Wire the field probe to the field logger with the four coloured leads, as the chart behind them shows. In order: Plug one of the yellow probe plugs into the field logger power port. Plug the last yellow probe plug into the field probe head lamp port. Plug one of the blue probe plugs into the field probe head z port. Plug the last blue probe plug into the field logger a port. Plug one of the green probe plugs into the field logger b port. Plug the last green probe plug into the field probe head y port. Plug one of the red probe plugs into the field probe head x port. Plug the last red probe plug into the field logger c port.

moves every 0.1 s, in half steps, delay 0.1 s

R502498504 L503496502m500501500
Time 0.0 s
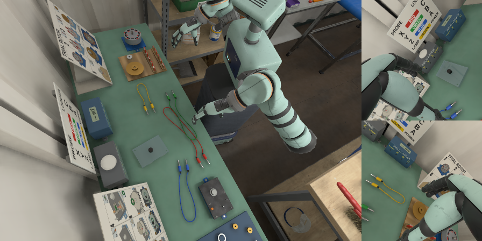C564 R520633406500600500402500479081t513490603i518589604m503590605e534592486 L538631317500600500598500521081t513510603i518411604m503410605e617629299

Rt500506501i500494501m500494500 Lt500494501i500506501m500506500
R502496501t500511501i500489501m500488500 Lt500489501i500511501m500512500
Rt500511501i500488501m500488500 Lt500489501i500512501m500512500
Rt500512500i500489500m500488500 Lt500488500i500511500m500512500
Rt500511500i500489500m500488500 Lt500489500i500511500m500512500
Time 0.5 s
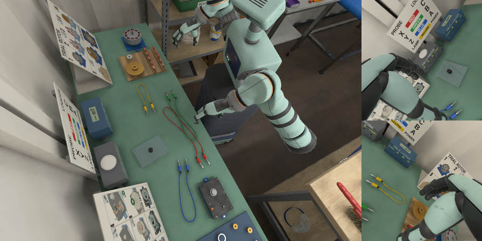C564 R520633406500600500402500479068t513499605i518579606m503580605e534592486 L538631316500600500598500521068t513501605i518421606m503421605e617629299

Rt500512500i500489500m500488500 Lt500488500i500511500m500512500
Rt500512500i500489500m500488500 Lt500488500i500511500m500512500
Rt500511500i500488500m500488500 Lt500489500i500512500m500511500
Rt500509500i500494500m500495500 Lt500491500i500506500m500505500
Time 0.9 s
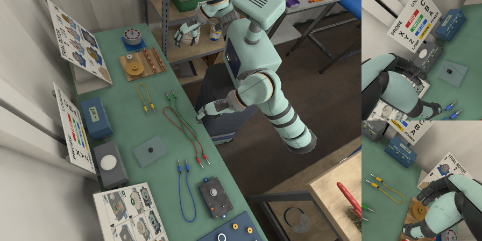C564 R520633406500600500402500479044t513510605i518567606m503567605e534592486 L538631316500600500598500521044t513490605i518433606m504433605e617629299

R502498504t500503500i500495500m500495500 Lt500497500i500505500m500504500
Rt500503500m500498500 Lt500497500m500502500
Rt501507498i500493498m500496499 Lt500493498i500507498m500504499
Rt500502500i500499500m500499500 Lt500498500i500501500m500501500
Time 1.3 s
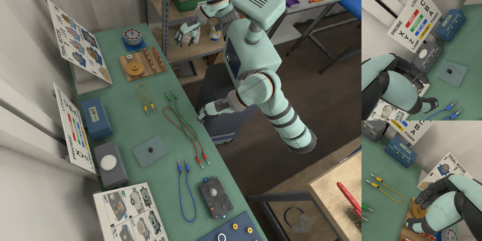C564 R520633406500600500402500479026t513519605i518558606m503558605e534592486 L538631316500600500598500521026t513481605i518442606m504442605e617629299

Ri500501500 Li500499500
hold
hold
hold
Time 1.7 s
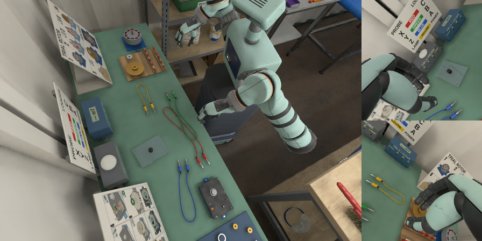C564 R520633406500600500402500479023t513521605i518557605m503557605e534592486 L538631316500600500598500521023t513479605i518443605m504443605e617629299

hold
R502496504 L504494505
R504494505
L504494505
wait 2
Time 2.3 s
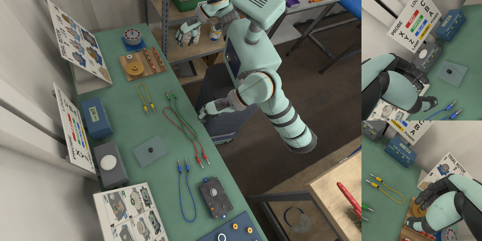C564 R520633406500600500402500479023t513521605i518557605m503557605e534591486 L538630317500600500598500521023t513479605i518443605m504443605e617629299

hold
R500508503e498508499 L500508503e494512498
R498526503e497522498 L499526502e486534495
R496540502500500497500e494536498 L497540500501500498500e477556491
R496544502e492540497 L496544502e473564490
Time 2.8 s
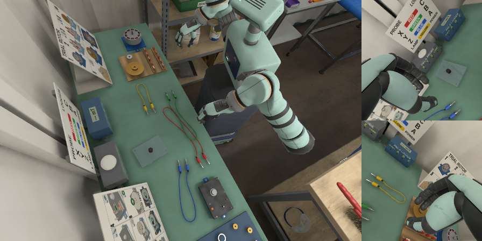C564 R520636406500600500402500479023t513521605i518557605m503557605e534593486 L538633317500600500598500521023t513479605i518443605m504443605e616633298

R500536503500500500500e494538498 L500536503e476560493
R508520503500500503500e500528497 L509518504499500502500e483544496
R512500504 L513498507
R511492505499500502500 L511492505
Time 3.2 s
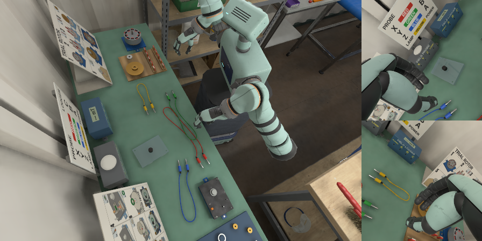C564 R519645406501600500402501479023t513521605i518557605m503557605e533601486 L537642317500600501598500521023t513479605i518443605m504443605e611646296

R507494505
hold
hold
B501501501
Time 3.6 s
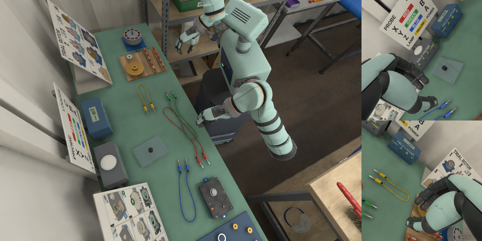C564 R520643407500600500402500479023t513521605i518557605m503557605e533601486 L539641317500600500598500521023t513479605i518443605m504443605e611646296

B508504506
B519510514
L497500498500500500500 B531517523
B541523531
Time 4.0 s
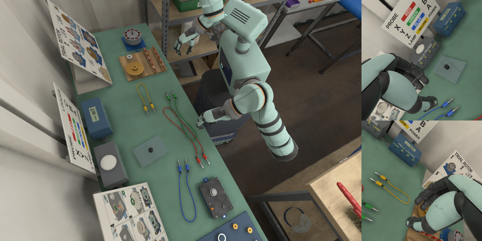C564 R519643403500600499403500477023t513521605i518557605m503557605e529601481 L539641314500600500597500523023t513479605i518443605m504443605e610646293

L493504489 B547527536
B550529538
B551529539
B547527537
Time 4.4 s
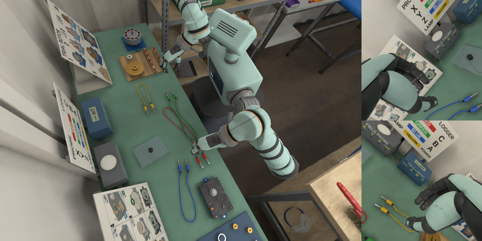C564 R503644375501600500406501467023t513521605i518557605m503557605e507601456 L533642289500600500594500533023t513479605i518443605m504443605e608646278

B541523531
B532517524
B520511515
hold
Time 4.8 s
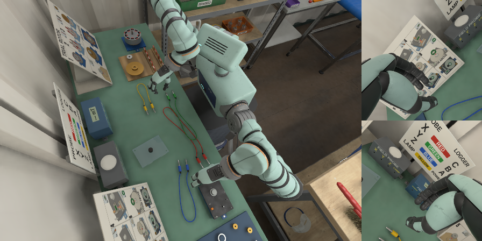C564 R494644350500600500409501458023t513521605i518557605m503557605e490601432 L532642267500600501591500542023t513479605i518443605m504443605e608646264

hold
hold
hold
hold
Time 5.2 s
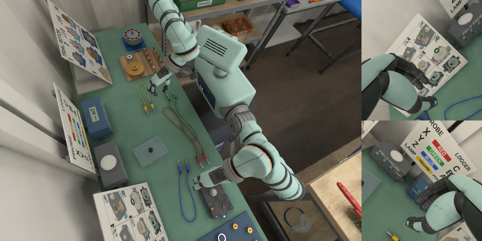C564 R495643350500600500410500457023t513521605i518557605m503557605e489601430 L533641267500600500591501542023t513479605i518443605m504443605e608646262

hold
hold
hold
hold
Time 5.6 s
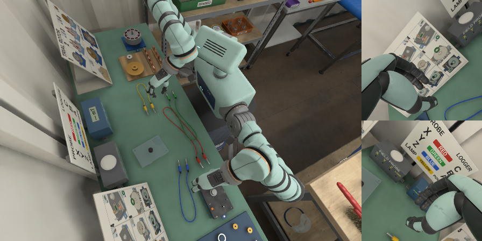C564 R494644348500600500410500457023t513521605i518557605m503557605e489601429 L532642265500600500591500543023t513479605i518443605m504443605e608646262

hold
E497502
E479511
E450526
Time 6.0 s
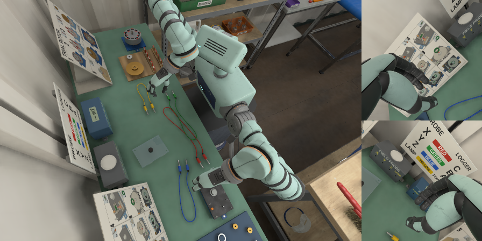C564 R494644349500600500410500457023t513521605i518557605m503557605e489601429 L532642266500600500591500542023t513479605i518443605m504443605e608646262

E424540
E415545
E428538
hold
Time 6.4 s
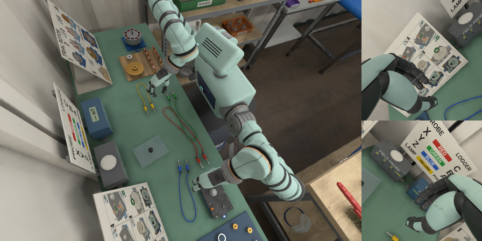C564 R494644349500600500410500457023t513521605i518557605m503557605e489601429 L532642266500600500591500543023t513479605i518443605m504443605e608646262

hold
hold
hold
hold
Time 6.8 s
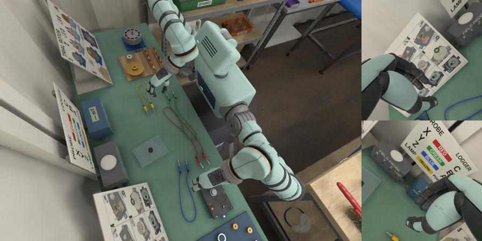C564 R494644349500600500410500457023t513521605i518557605m503557605e489601429 L532642266500600500591500543023t513479605i518443605m504443605e608646262

hold
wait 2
R498502504497508497500
R494508504492520488500
R488518503488536477500
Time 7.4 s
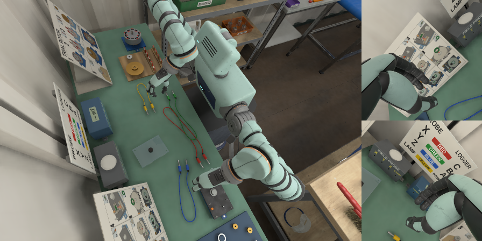C564 R494644349501600499409501460023t513521605i518557605m503557605e489601429 L532642266500600500591500543023t513479605i518443605m504443605e608646262

R479528502486554469500
R472536503484570462500
R471544506484584458500
R465552510487600457500
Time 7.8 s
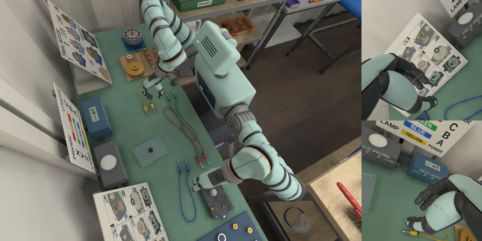C564 R489652348524595481403525504023t513521605i518557605m503557605e483606428 L532642266500600500591500543023t513479605i518443605m504443605e608646262

R462558516493612457500e466540489
R461562522499620458500
R462566529509626462500
R466570535518628466500
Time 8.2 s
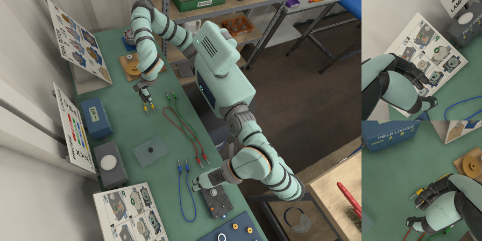C564 R481665350525586455452551571023t513521605i518557605m503557605e475615427 L532642266500600500591500542023t513479605i518443605m504443605e608646262

R473568540527626470500
R479562545536618475500
R486556544540608479500
R493548543543596482500
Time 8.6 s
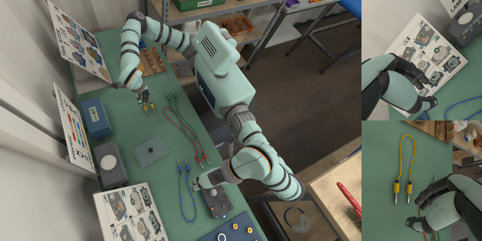C564 R474680359503593463540533585023t513521605i518557605m503557605e467627426 L532642266500600500591500542023t513479605i518443605m504443605e608646262

R498540539542582486500e478548501
R501530531538566489500e483544499
R504520526531548490500e488532501
R504512520522532495500e494518499
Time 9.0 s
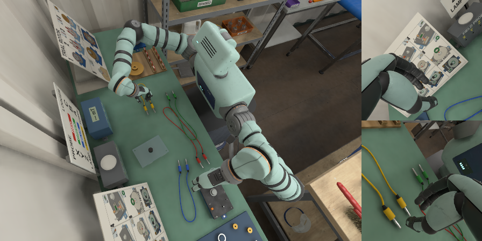C564 R473689367499600492584505554023t513521605i518557605m503557605e463637427 L532641266500600500591500543023t513479605i518443605m504443605e608646262

R504506511512516499500e497510497
Re499504493
R501498503
hold
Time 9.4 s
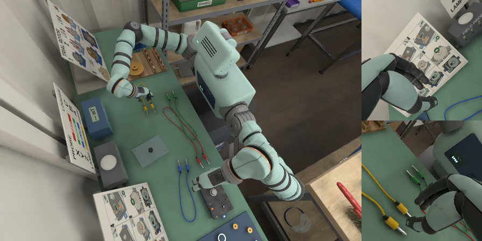C564 R474690369500600500590500544023t513521605i518557605m503557605e462640427 L532642266500600500591500543023t513479605i518443605m504443605e608646262

hold
R502528501
R502560501
R501568503
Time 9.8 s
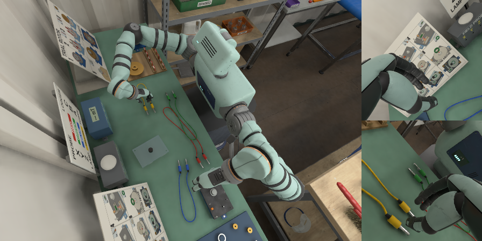C564 R474695369500600500589500545023t513521605i518557605m503557605e461641427 L533641266500600500591500543023t513479605i518443605m504443605e608646262

R501564503498500499500
R501552503
R502536501
R504522502
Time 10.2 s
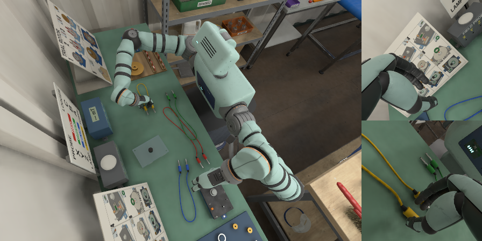C564 R474708369500600500589500545023t513521605i518557605m503557605e459650427 L532642266500600500591500543023t513479605i518443605m504443605e608646262

R503514503t500503500i500497500m500497500
Rt500506500i500495500m500495500
Ri500495500m500495500
R501500503t500506500i500495500m500495500
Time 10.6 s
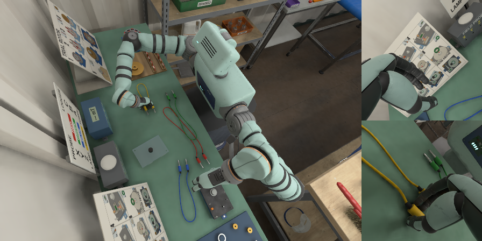C564 R474711369500600500589500545017t513524605i518554605m504554605e459652426 L532642266500600500591500543023t513479605i518443605m504443605e608646262

Rt500506500i500495500m500495500
R501500503t500506500i500495500m500494500
Rt500503499i500496500m500499500
Rt500509497i500496498m500498498
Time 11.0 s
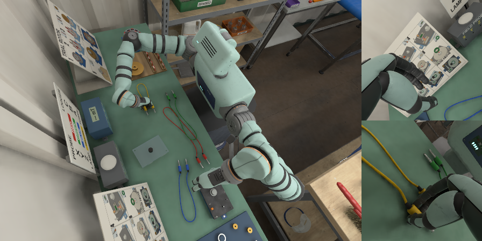C564 R474711369500600499589500545011t513526606i518550606m503549606e459652426 L532642266500600500591500543023t513479605i518443605m504443605e608646262

Rt501515495i499493497m500497498
Rt502520493i499490496m500494497
R501496503500502500500i499490496
R500482500500508500500
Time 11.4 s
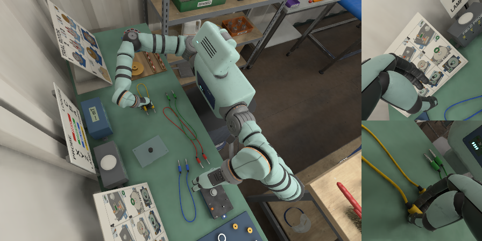C564 R474711369500600500590500545009t513528605i517549605m503549605e459652426 L532642266500600500591500543023t513479605i518443605m504443605e608646262

R497466497500516500500i500489496
R492458488500538500500
R486458478501560498500
R478464470499568497500
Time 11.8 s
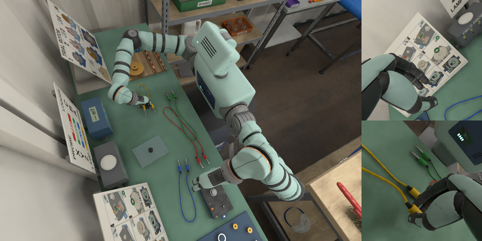C564 R473706367499600500595501530009t513528605i518549605m503549605e459650428 L532642266500600500591500543023t513479605i518443605m504443605e608646262

R473474463498570499500
R469484462498570499500
R467490461498572499500
R465496462499572502500
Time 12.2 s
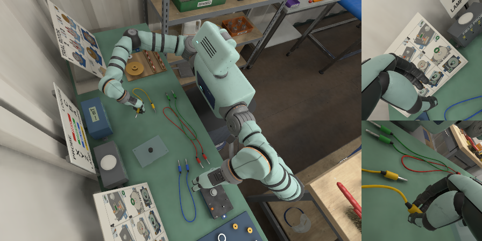C564 R466700358501600500596499471009t513528605i518549605m503549605e458653432 L532642266500600500591500543023t513479605i518443605m504443605e608646262

R464498464499570502500
R463502465497570501500
R460506468497570501500
R459508470497562501500
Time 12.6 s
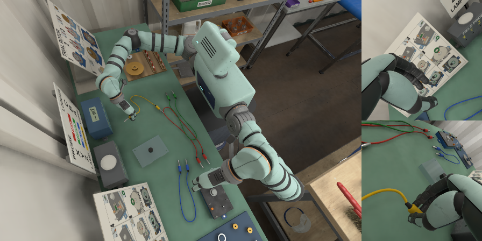C564 R458700349500600500567500426009t513528605i518549605m503549605e458655435 L532642266500600500591500542023t513479605i518443605m504443605e608646262

R460508473497548501500
R465508480499528502500
R473506488
R485502495
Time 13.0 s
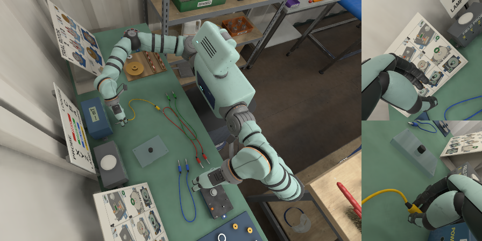C564 R449703343500600500543500410009t513528605i518549605m503549605e458657434 L532642266500600500591500543023t513479605i518443605m504443605e608646262

R496500500
hold
hold
R496498500500498500500
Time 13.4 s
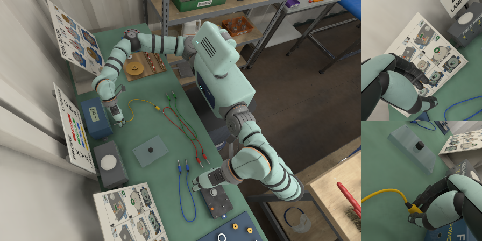C564 R448703343500600500543500410009t513528605i518549605m503549605e458657432 L532642266500600500591500543023t513479605i518443605m504443605e608646262

R488498497501496498500
R487496494
R487496494
R486498498
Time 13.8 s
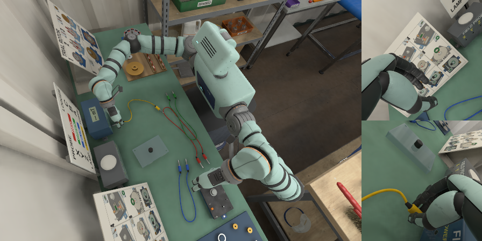C564 R445703341501600500544500410009t513528605i518549605m503549605e458658430 L532642266500600500591500543023t513479605i518443605m504443605e608646262

R487498499
R486498498
R483496499
R484496497
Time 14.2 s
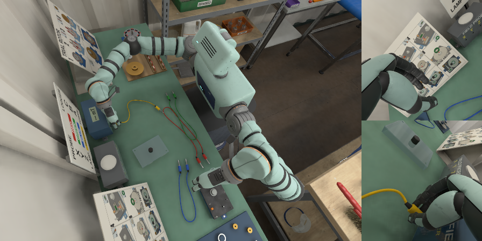C564 R442703340501600500545500410009t513528605i518549605m503549605e458658427 L532642266500600500591500543023t513479605i518443605m504443605e608646262

R482498496
R486500498
R493498501t500516494i498488495m501493497
hold
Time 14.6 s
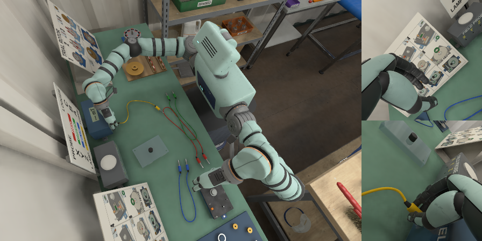C564 R440703339501600500545500411009t514529605i519550606m503550605e459658424 L533642266500600500591500543023t513479605i518443605m504443605e608646262

hold
hold
R498498504t499508498i500494498m500496499
R500498504t500501500i501500500m499500500
R502498505500502500500t500499500i500501500m500501500
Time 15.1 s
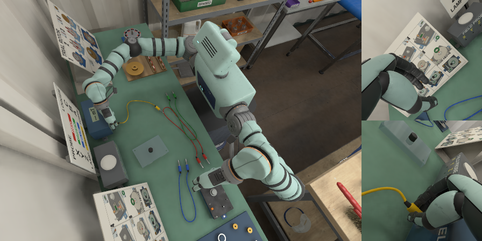C564 R440703339501600500545500410009t514528605i517550605m504550606e459658424 L533642266500600500591500543023t513479605i518443605m504443605e608646262

R504498506t500499500i500502500m500502500
R514498508t500498500i500502500m500502500
R522496510499502502500t499504499i500497499m500497499
R522494510t499511497i500492498m500495498
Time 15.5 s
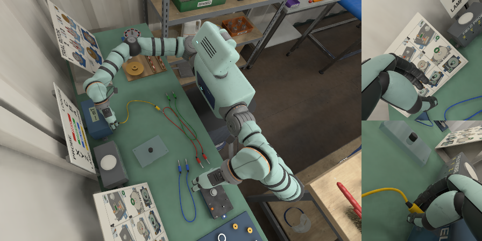C564 R441703340501600500544500410013t514527605i517552606m504552606e458658426 L532642266500600500591500542023t513479605i518443605m504443605e608646262

R517496510499502502500t500517494i500489496m500493497
R513498506t501517494i500490496m500493497
Rt501512496i500494498m500494498
Rt501513495i499493498
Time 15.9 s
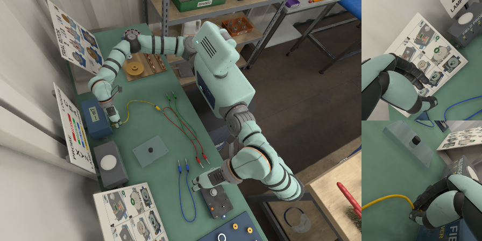C564 R444703341499600500542500409004t514532603i518547604m503551605e458657430 L532642266500600500591500542023t513479605i518443605m504443605e608646262

R501496503
R497496501t501514495i499492497
R492496498t500509497i500495498m500495498
R486496496t500510497
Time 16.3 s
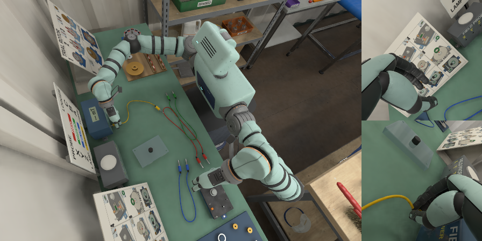C564 R444703341500600500542500409004t514532604i517547605m503550606e458658429 L532642266500600500591500543023t513479605i518443605m504443605e608646262

R484498497t500512496i500493498m500494498
R482498496t499513495i500492497m500493497
R480498495t497514494
R478498494t496514494i499491496
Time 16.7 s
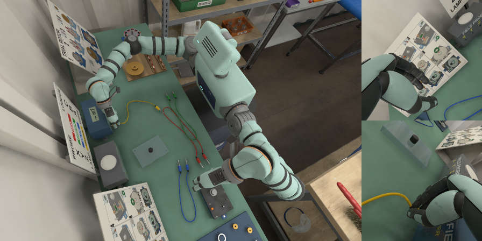C564 R442703340500600500543500410004t519532604i518547605m503550606e458658427 L533641266500600500591500543023t513479605i518443605m504443605e608646262

R481500493
R486498498
R489498499
hold
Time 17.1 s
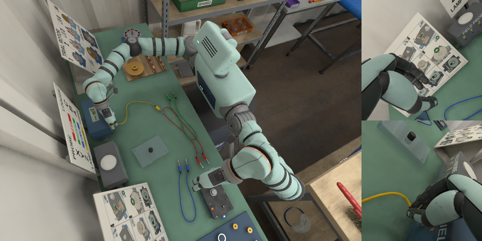C564 R440703339500600500543500410004t519532604i518547605m503550605e459658424 L533642266500600500591500543023t513479605i518443605m504443605e608646262

hold
R495498502
R498498504t495508497i499496498m501496498
R500496504t495497499i500504500m501502499
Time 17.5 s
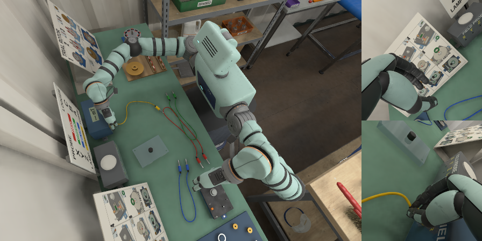C564 R440703339500600500543500410003t519532604i518547605m503550605e459658424 L533641266500600500591500543023t513479605i518443605m504443605e608646262

R502492505t494490501i500510501m500507500
R505480504t494489501i500510501m500507500
R512468508500498500500t495489501i500508501
R530460516500482500500t498495500i500503500
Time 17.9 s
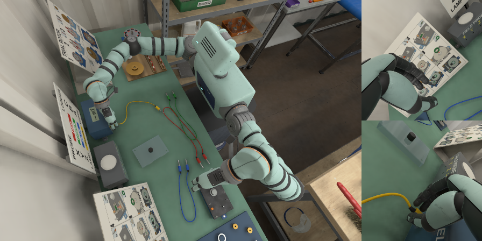C564 R440701339500600500542500409017t514525604i518555605m503556605e458657426 L532642266500600500591500543023t513479605i518443605m504443605e608646262

R546458525500460500500t500499500
R557460535500440500500
R566464539500424500500m500499500
R569470541501418498500
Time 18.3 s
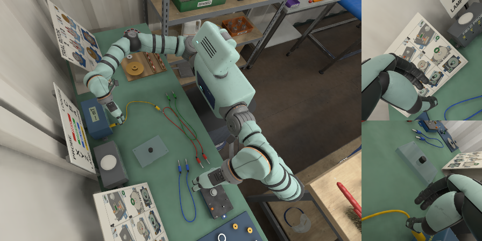C564 R449693344499600500565500424025t512521605i518558605m503558605e459652428 L532642266500600500591500542023t513479605i518443605m504443605e608646262

R570478543501418498500
R572482544501418498500
R573488547503416499500
R573494547503416499500
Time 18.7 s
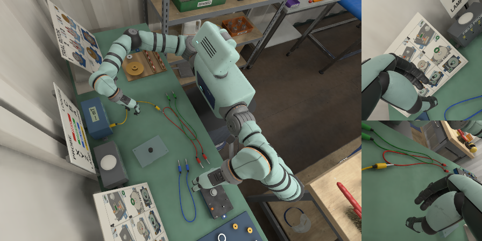C564 R464689353499600499597501476024t513521605i518558605m503557605e460647426 L532642266500600500591500543023t513479605i518443605m504443605e608646262

R574498545503416499500
R572506544503418499500
R570516545501418498500
R560528541501422498500
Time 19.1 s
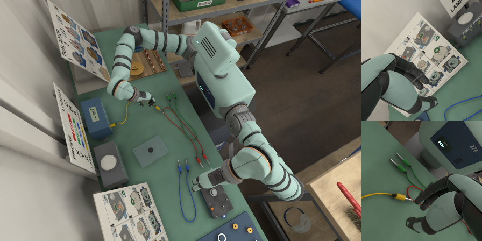C564 R479689363499600499593501537024t513521605i518558605m503557605e462642423 L532642266500600500591500543023t513479605i518443605m504443605e608646262

R552538535503430499500
R536542523502456501500
R518538513
R507522508
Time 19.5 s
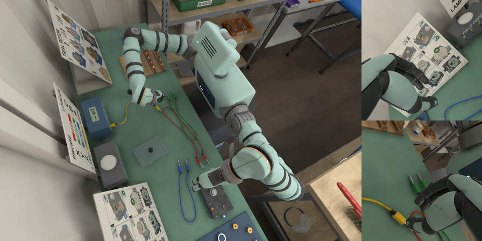C564 R490697369499600500565501576024t513521605i518558605m503557605e463641419 L533642266500600500591500543023t513479605i518443605m504443605e608646262

R502506505
hold
hold
R501518503
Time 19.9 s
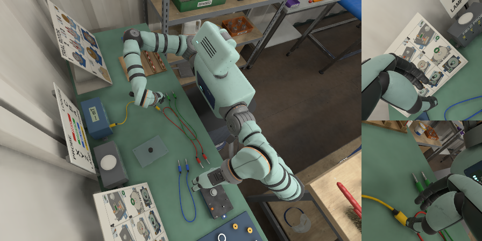C564 R490700370499600500564501577024t513521605i518558605m503557605e462643419 L532642266500600500591500543023t513479605i518443605m504443605e608646262

R501538503501502498500
R501540503
R501534503
R501524503
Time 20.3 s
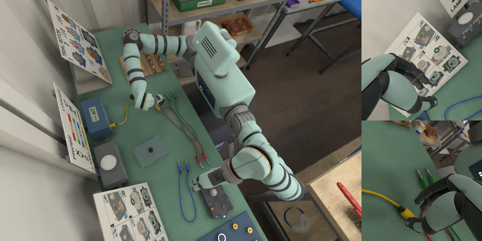C564 R490707370500600500565499576024t513521605i518558605m503557605e461648419 L532642266500600500591500543023t513479605i518443605m504443605e608646262

R501514503t500503500i500497500m500497500
Rt500505500i500495500m500495500
R501500503t500505500m500495500
Rt500505500i500495500m500495500
